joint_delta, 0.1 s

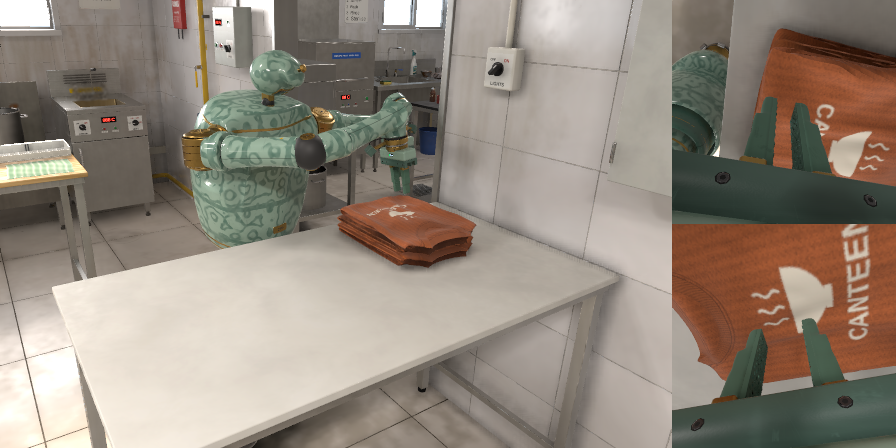R joints 107 -16 -76 65 -140 118 147, 503 163 171, 14 9 -99, -95 31 -11, 32. L joints 80 73 -45 134 149 -137 4, 391 314 166, 8 -2 -100, 95 -29 8, 14. Torso joints 216. Base. Camera 1315 -1181 652, -58 73 -36, 78 62 2

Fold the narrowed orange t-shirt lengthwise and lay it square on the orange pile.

R487514508570490503552495 L487495510508494525493500 B500500500
